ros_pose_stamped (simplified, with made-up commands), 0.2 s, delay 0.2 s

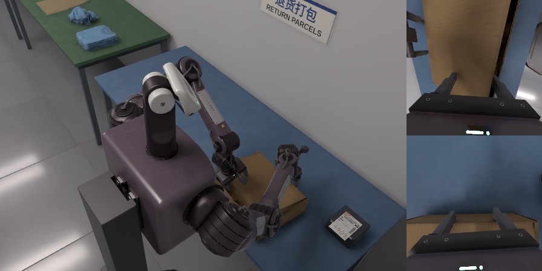R 664 -24 891, 32 0 -95, -4 -100 -1, 88. L 443 72 935, 43 -3 -90, -90 7 -43, 82. Base. Camera -237 -498 2042, 46 55 -70, 78 -62 4
right_pose: {position: {x: 0.6637, y: -0.0240, z: 0.8909}, orientation: {x: -0.987, y: 0.022, z: -0.160, w: 0.001}}
right_gripper: {position: 0.0880}
left_pose: {position: {x: 0.4428, y: 0.0719, z: 0.9347}, orientation: {x: -0.663, y: 0.715, z: -0.162, w: 0.150}}
left_gripper: {position: 0.0822}
base: {forward: 0.0000, left: 0.0000, turn_left: 0.000}

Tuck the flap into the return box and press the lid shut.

right_pose: {position: {x: 0.6616, y: -0.0235, z: 0.8875}, orientation: {x: -0.987, y: 0.017, z: -0.157, w: -0.002}}
right_gripper: {position: 0.0882}
left_pose: {position: {x: 0.4449, y: 0.0721, z: 0.9364}, orientation: {x: -0.666, y: 0.719, z: -0.147, w: 0.136}}
left_gripper: {position: 0.0816}
base: {forward: -0.0001, left: 0.0000, turn_left: 0.000}
